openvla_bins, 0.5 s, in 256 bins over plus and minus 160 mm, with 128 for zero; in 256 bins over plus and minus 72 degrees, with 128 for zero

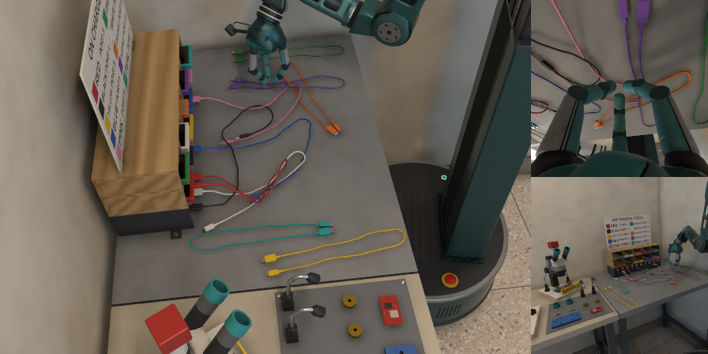R 9 -253 1472, 6 71 71, 76 -49 43, 12, tips 0 -15 153, 13 7 152, -12 7 152. Base. Camera 1058, -6 -62 -78

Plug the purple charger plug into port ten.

108 113 142 150 79 93 21 128 128 128 128 128 128 128 128 128 128 128 128
